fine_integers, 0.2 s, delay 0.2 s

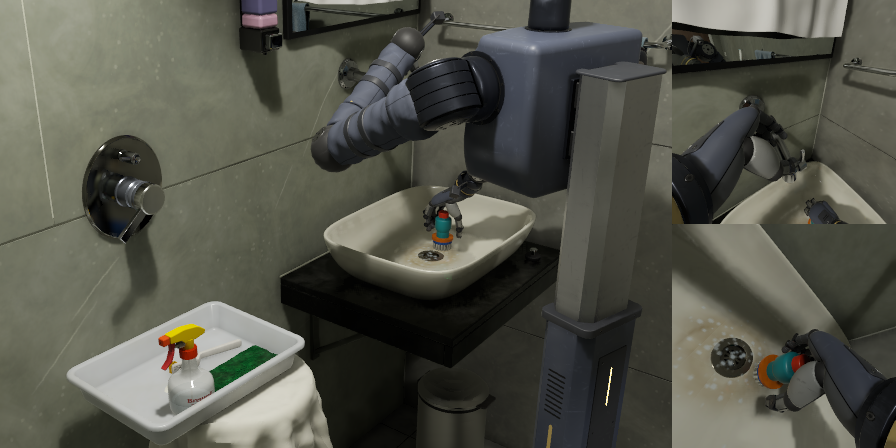R 546 -252 789, 3 -12 -99, 96 28 -1, 74, tips 15 2 124, 21 91 125, 4 91 125, -13 91 122, -27 92 108. L 574 -138 1212, 22 -64 -74, -97 -3 -26, 20, tips 15 -23 124, 16 -72 126, 6 -43 74, -10 -40 66, -22 -39 59. Base. Camera -911 1148 1622, 75 -54 -38, -58 -81 0
54636,-25200,78876,18180,24377,-1257,7372,1456,232,12427,2109,9125,12531,381,9082,12495,-1252,9086,12158,-2700,9166,10831,57366,-13816,121249,18313,-19575,9460,1980,1493,-2275,12443,1551,-7180,12571,617,-4331,7382,-971,-3999,6611,-2151,-3907,5950,0,0,0

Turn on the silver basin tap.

54605,-25322,78528,18713,25079,-83,7398,1461,242,12430,2112,9106,12532,373,9130,12494,-1245,9052,12150,-2729,9232,10811,57371,-13809,121248,18311,-19573,9459,1916,1505,-2296,12443,1546,-7144,12571,613,-4342,7406,-974,-4001,6623,-2099,-3910,5938,2,-1,0
